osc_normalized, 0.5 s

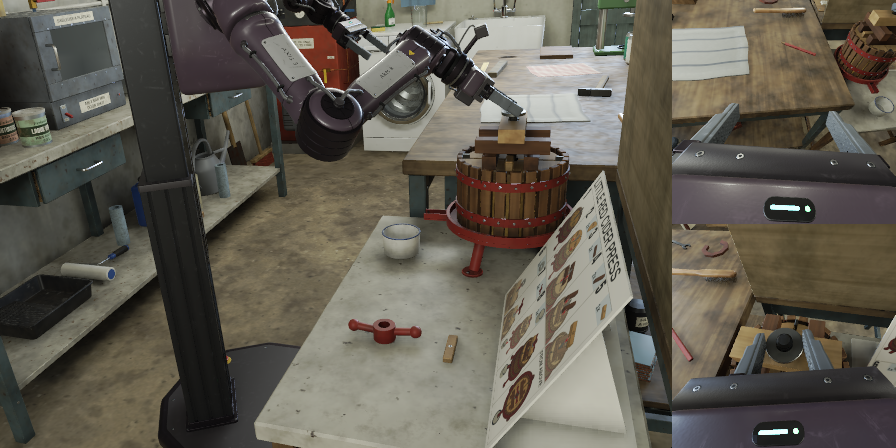R 603 -228 327, 78 -21 -58, -26 -97 0, 46. L 483 371 378, 63 -53 -57, -64 -77 0, 110. Base. Camera 26 -1342 624, 16 90 -40, 98 -21 -7

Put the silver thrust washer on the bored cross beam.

[0.000, -0.002, -0.065, 0.005, -0.010, -0.001, -0.05, 0.000, 0.000, 0.000, 0.000, 0.000, 0.000, -1.00, 0.000, 0.000, 0.000]
